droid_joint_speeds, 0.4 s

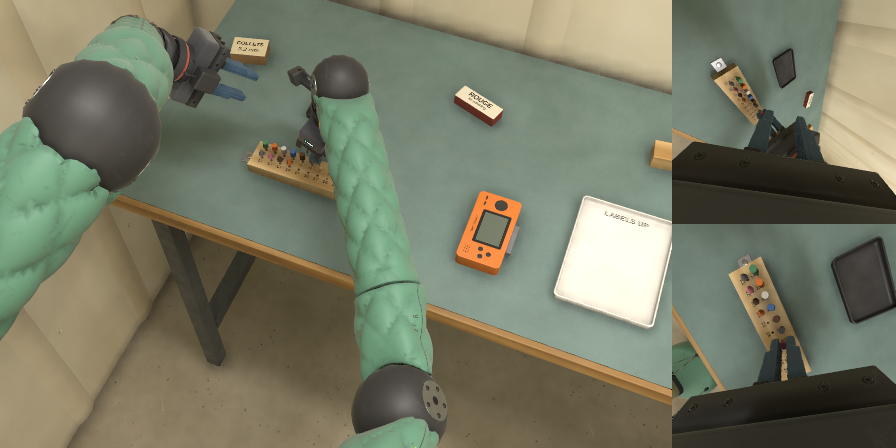R joints 62 1 -47 51 -130 89 -44, 1010 72 70, 5 22 -97, 98 -20 0, 9. L joints 114 -20 145 84 -70 -60 163, 1004 200 199, 50 -51 -70, 61 -37 70, 30. Torso joints 736. Camera 231 -315 1206, 49 23 -84, 39 -92 -3

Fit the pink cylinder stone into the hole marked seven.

[0.03, -0.02, -0.02, -0.07, -0.01, 0.00, -0.02, 0.95, 0.00, 0.00, 0.00, 0.00, 0.00, 0.00, 0.00, 0.73, 0.000]
